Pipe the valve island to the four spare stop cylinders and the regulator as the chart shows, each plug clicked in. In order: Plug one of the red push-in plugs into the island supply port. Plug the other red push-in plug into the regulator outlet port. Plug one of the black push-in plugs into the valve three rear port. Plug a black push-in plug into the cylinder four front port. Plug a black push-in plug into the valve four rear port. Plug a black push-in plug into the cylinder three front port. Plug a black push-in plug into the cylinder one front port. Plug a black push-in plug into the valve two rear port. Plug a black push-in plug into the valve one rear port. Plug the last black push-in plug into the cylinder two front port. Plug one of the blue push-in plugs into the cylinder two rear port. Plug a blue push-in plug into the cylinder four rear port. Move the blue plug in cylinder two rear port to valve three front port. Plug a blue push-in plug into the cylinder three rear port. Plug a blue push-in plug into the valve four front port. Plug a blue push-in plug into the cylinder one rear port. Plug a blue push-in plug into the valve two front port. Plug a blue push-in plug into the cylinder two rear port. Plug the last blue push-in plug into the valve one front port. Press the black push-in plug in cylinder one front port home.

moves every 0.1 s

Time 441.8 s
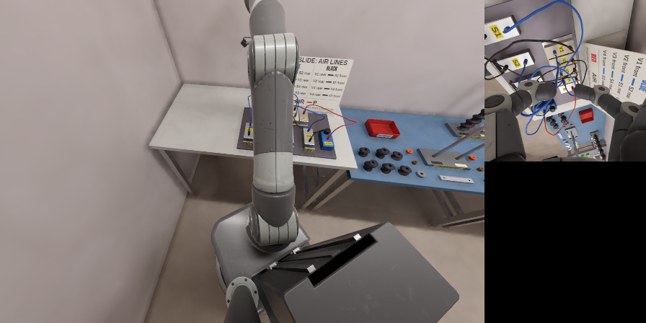C557 R526602443523597512536480591023t500476658i530625657m500522660r470625656e514543337 E473557

R463469489500483499500
R462477487498482500500
R463482486498482500500
R466489485498481500500
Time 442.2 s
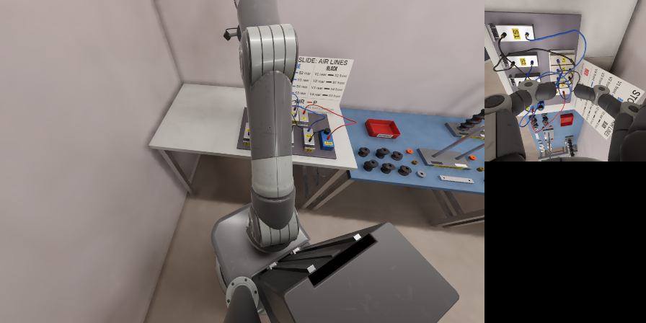C557 R510593437520597516509482598023t500476658i530625657m500522660r470625656e510537329 E473557

R471495482498481500500
R476502478498482500500
R480509475498482500500
R486518471497482500500
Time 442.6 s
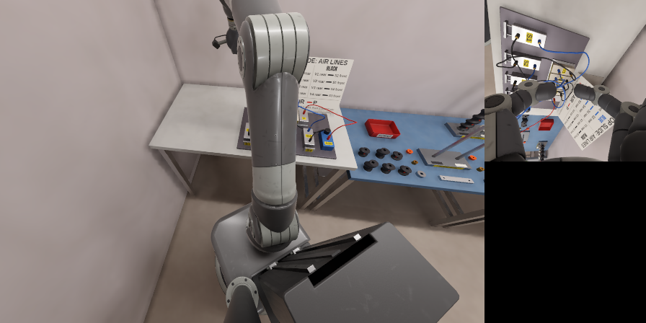C557 R500595427515597519480484597023t500476658i530625657m500522660r470625656e510531319 E473557

R492525468497482499500
R497529467498482499500
R499531467498482500500
R501533469497482500500
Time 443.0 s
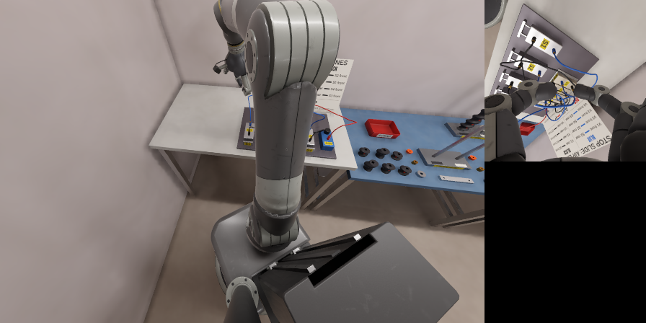C557 R498608412511597519454488588023t500476658i530625657m500522660r470625656e514525306 E473557

R503533471497482500500
R504533473497482499500
R506532475498482499500
R507533477498482499500
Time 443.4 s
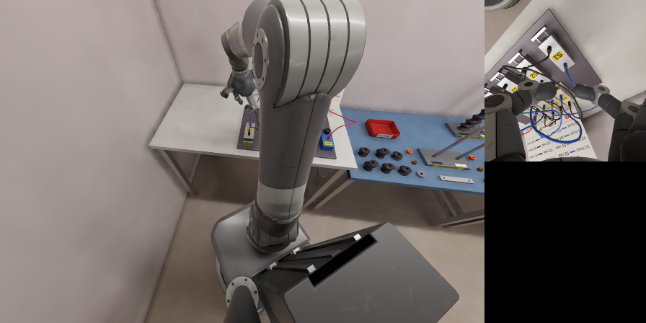C557 R501623401508598519431492572023t500476658i530625657m500522660r470625656e516522298 E473557

R507535478497482499500
R508539481498483498500
R508543486498486499500
R506542494499491499500
